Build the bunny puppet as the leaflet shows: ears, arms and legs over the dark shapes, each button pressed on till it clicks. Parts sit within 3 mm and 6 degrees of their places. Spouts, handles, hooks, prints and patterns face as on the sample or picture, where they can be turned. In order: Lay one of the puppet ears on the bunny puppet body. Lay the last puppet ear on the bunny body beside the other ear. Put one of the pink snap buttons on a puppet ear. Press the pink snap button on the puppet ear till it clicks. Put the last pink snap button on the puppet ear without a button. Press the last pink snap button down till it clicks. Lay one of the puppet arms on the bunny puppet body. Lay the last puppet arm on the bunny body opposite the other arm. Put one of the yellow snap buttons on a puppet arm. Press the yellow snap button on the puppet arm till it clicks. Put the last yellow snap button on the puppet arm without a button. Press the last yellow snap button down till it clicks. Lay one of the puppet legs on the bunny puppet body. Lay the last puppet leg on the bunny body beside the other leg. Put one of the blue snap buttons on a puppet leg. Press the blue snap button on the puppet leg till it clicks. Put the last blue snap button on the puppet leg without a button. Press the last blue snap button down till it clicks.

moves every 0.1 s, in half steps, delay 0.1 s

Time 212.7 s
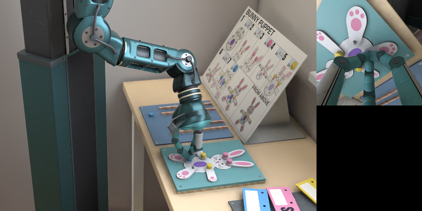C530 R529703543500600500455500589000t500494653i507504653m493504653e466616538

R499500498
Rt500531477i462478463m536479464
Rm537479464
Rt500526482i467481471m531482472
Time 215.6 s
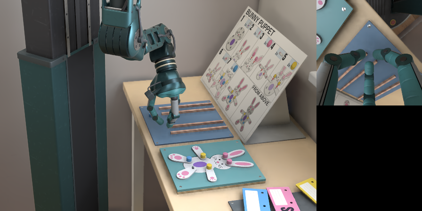C530 R513699582501600499455501589017t500483653i514508652m486508653e485619539

R458516604
R466518582
R476514556
R487508528
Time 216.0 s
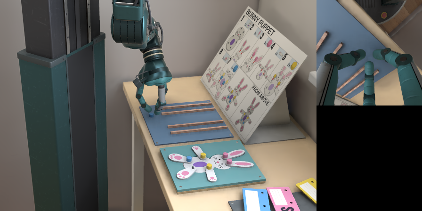C530 R504702602501600499455501589017t500483653i514508652m486508653e489618558

R494504512
hold
hold
R502510499
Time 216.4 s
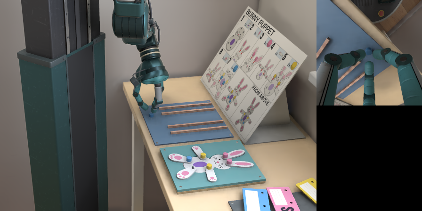C530 R502703606500600500455500589017t500483653i514508652m486508653e489618562

R502518499
R502522499
R500520500
R500514500
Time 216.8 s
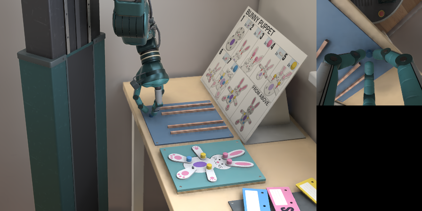C530 R502706606500600500455500589017t500483653i514508652m486508653e489617564

R500508500502500499500
hold
hold
R500500500
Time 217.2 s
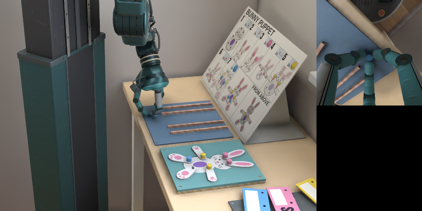C530 R502708606500600500455500589017t500483653i514508652m486508653e489617565

hold
Rt500503500i498499500m503498500
Rt500505500i496498500m505497500
Rt500505500
Rt500505500i496498500m505497500
Rt500503498i497498498m504498497
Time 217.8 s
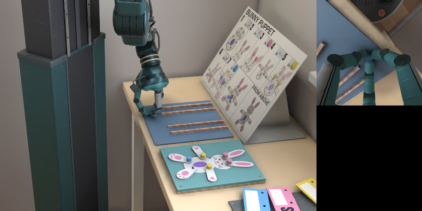C530 R502708606500600500455500589011t500487653i512507653m488507653e489617565

Rt500504497i494497496m506496496
R500498500
R500484500
R500470497
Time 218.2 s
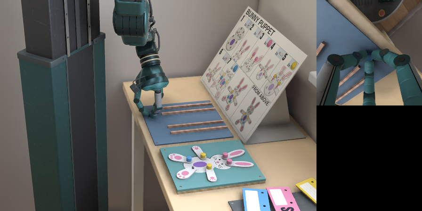C530 R502708606500600500455500589010t500487652i512507652m489506653e489617565

R506464485500504500500
R514464466500508500500
R525474439500512500500
R533484417500516500500
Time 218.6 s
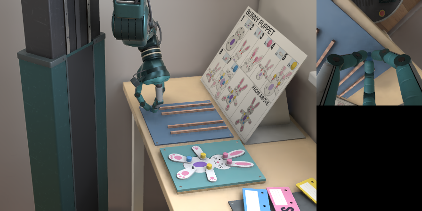C530 R504701603500600500457500590010t500487652i512507652m489506653e489618558

R539494399500520500500
R543498391500522500500
R544502390500524500500
R544502392500524500500
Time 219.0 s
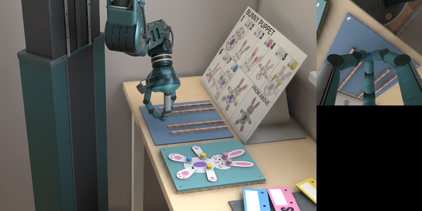C530 R511699584500600500469499595010t500487652i512507652m489506653e486619541

R544500390499522498500
R544500390499522498500
R546500391499522498500
R546502391499524498500
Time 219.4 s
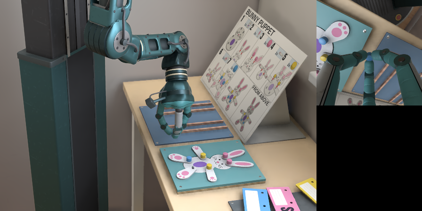C530 R520699561499600501485499599010t500487652i512507652m489506653e475617534

R541504395497522497500
R539506405497520497500
R532504428497514500500
R524502450497510500500
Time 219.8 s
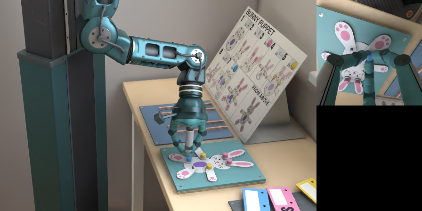C530 R528700540500600501501499600010t500487652i512507652m489506653e469617542

R513502474
hold
R502500499
hold
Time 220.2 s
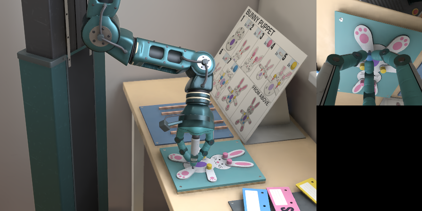C530 R531700533500600500505500600010t500487652i512507652m489506653e471618545

hold
R503508500
R503514500i496497498
R501518502
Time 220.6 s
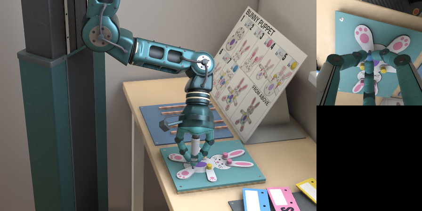C530 R531701533500600500505500600010t500487652i512507652m489506653e472618545

R500516500
R500514500
R500508500
R500504500
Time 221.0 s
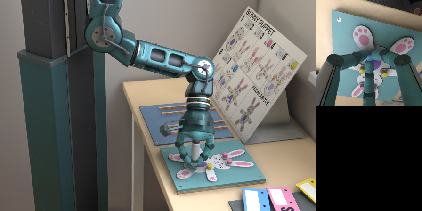C530 R532704533500600500505500600010t500487652i512507652m489506652e473618545

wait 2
Rt500503499i497497498m504497498
Rt500501499i499499499m501499499
Rt500499500i501500500m499500500
Rt500499500i501501500m499501500
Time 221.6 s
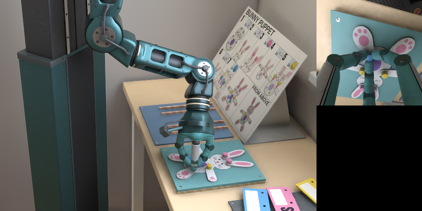C530 R531704533500600500505500600010t500487652i512507652m489506653e473618545

Rt500498500i502501500m498501500
Rt500497500i502501500m498501500
Ri502501500m498501500
Rt500498500m497502500
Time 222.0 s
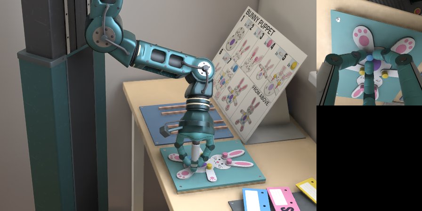C530 R532704533500600500505500600015t500485652i514508652m487508653e473618545

Rm498501500
R500492500t500499500
R500484500
R498484501
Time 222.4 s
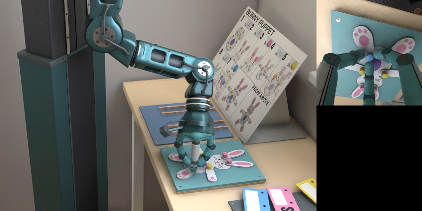C530 R532704533500600500505500600018t500483652i515509652m485509653e473618545

R498488501
hold
R500498500
hold
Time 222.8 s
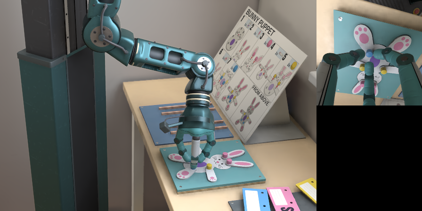C530 R531701533500600500505500600019t500482652i515509652m485509653e472618545

hold
Rt500505500i496498500m505497500
hold
Ri496498500
Rt500505500i496498500m505497499
Rt500504500i496498500m505497500
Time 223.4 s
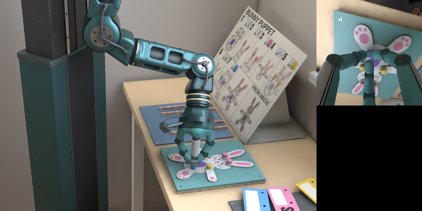C530 R531701533500600500505500600010t500487652i512507652m489506653e472618545

Rt500504500i496498500
Rt500505500i496497500m504497500
Rt500505500i496497500m504498500
R500502500i495497500
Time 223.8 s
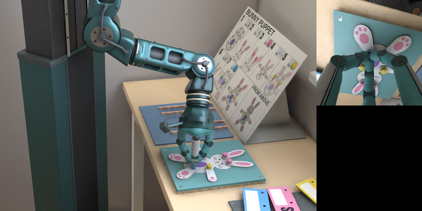C530 R531701533500600500505500600001t500491653i508505653m493504653e472618545

R500506500t500504498i494497497m507496496
R500510500t500506497i493496496m508495495
R500514500m507496496
R500518500t500511495i487492492m515491492
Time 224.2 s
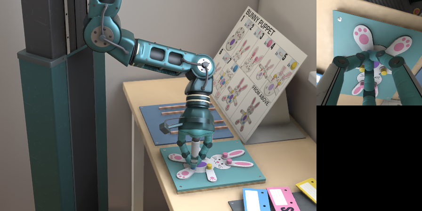C530 R531702533500600500505500600000t500492653i507504653m494504654e472618545

R500522500t500523486i472484478m529483477
R499522498t500533475i461477461m540477459
Rt500533474i460477459m541476457
R499516498
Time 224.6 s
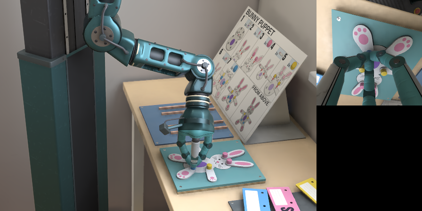C530 R531703534500600500505500600000t500494653i507504653m494504653e473618545

R499506498
R499500498
hold
hold
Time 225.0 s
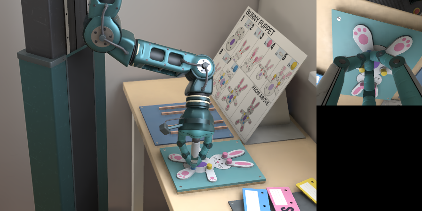C530 R531703534500600500505500600000t500494653i507504653m494504653e472618545

hold
Rt500524483i469482472m532482471
Rt500505494i489494490m511494490
Rt500491499i505503498m494503498
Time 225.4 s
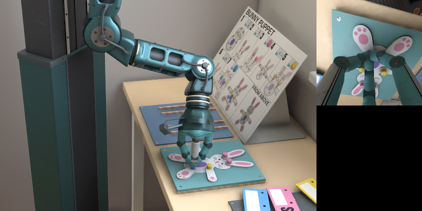C530 R531703534500600500505500600000t500494653i507504653m494504653e472618545

Rt500489500i508504499m491505499
Ri509505501
Ri505503501
Ri502501501m498501501
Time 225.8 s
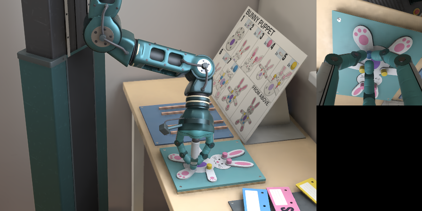C530 R531703533500600500505500600014t500484652i513507651m487507652e472618545

R503498500
R503490500
R500480503
R494482512
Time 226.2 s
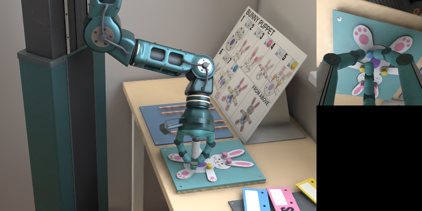C530 R532702533500600500505500600018t500483652i515509652m485509653e472618545

R492490525500502500500
R485496548
R478500569500504500500
R474504580500504500500
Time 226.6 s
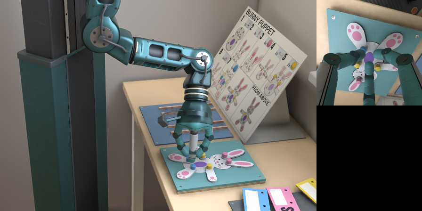C530 R530699539500600500506500600018t500483652i515509652m485509653e471618542

R476508579503504500500
R482508561503504500500
R489508540
R494516518
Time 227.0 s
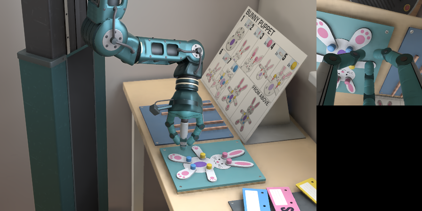C530 R525700553501600500509500600018t500483652i515509652m485509653e475618538

R498524507
R498524501
R500520500
R497512497
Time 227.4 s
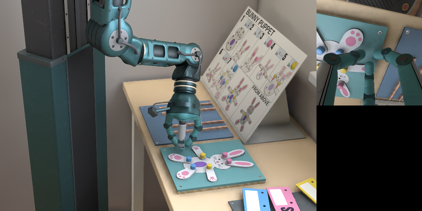C530 R524704556500600500510500600018t500483652i515509652m485509653e477618539

R493504495
R492500493
R495498497
R499494498
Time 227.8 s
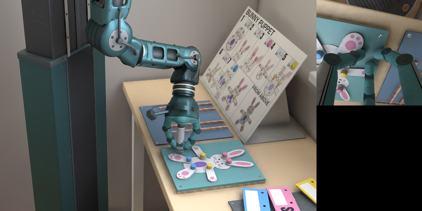C530 R523706555500600500510500600018t500483652i515509652m485509653e477618539

R501490502
R501480502
R501472502
R500478500
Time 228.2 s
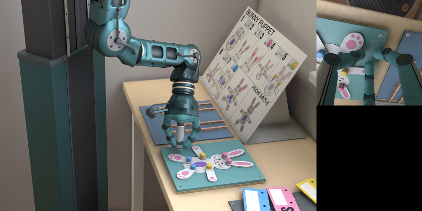C530 R523704555500600500510500600018t500483652i515509652m485509653e476618538

hold
hold
R500500500
R504500499
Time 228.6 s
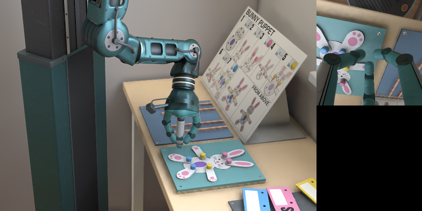C530 R523701555500600500510500600018t500483652i515509652m485509653e475618537

R515496493
R530492483
R554490472
R575494462
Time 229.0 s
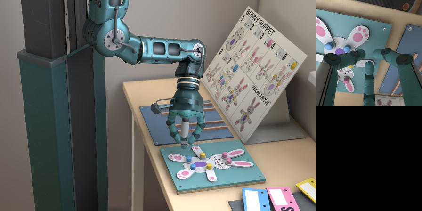C530 R527700553500600501510499600018t500483652i515509652m485509653e475618539

R590498456
R599498451
R601498447
R599500448
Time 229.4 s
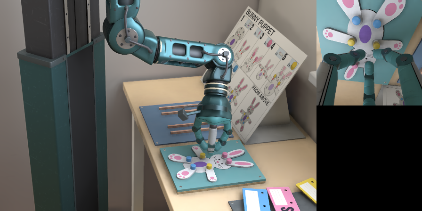C530 R546699543500600501510499600018t500483652i515509652m485509653e485619546

R593504450
R586506456
R566508467
R544508478
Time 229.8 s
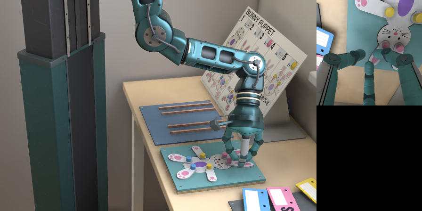C530 R564700534500600501510499600018t500483652i515509652m485509653e503618547

R520516489
R507522497
R500524500
R501518502
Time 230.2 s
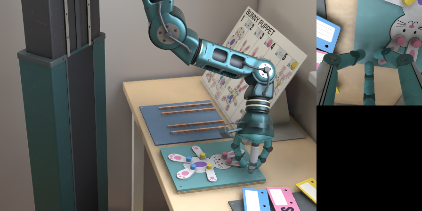C530 R568704532500600501510499600018t500483652i515509652m485509653e511616547

R501512504
R503504507
R505500506
R504498505
